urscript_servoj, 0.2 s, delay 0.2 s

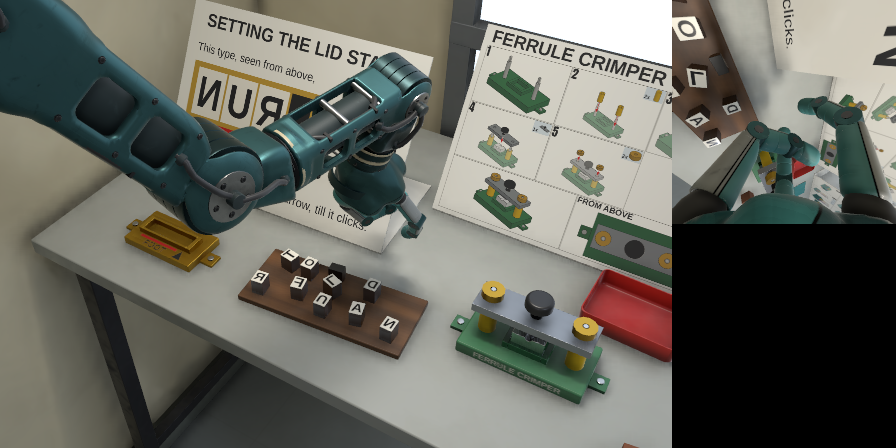R joints 12 27 67 14 -108 19, 555 -76 105, 40 -7 -91, 77 -52 37, 40, tips 0 30 106, 24 14 153, -24 14 153. Torso joints 814. Camera -122 -456 779, 62 43 -66, 56 -83 -1
servoj([0.2174, 0.4665, 1.1732, 0.2486, -1.8842, 0.3396])
rq_move(186)
set_thumb([0.000, 0.030, 0.106])
set_index([0.024, 0.014, 0.153])
set_middle([-0.024, 0.014, 0.153])
set_torso([0.814])

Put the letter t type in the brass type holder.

servoj([0.0789, 0.4279, 1.1799, -0.0685, -1.8963, -0.1038])
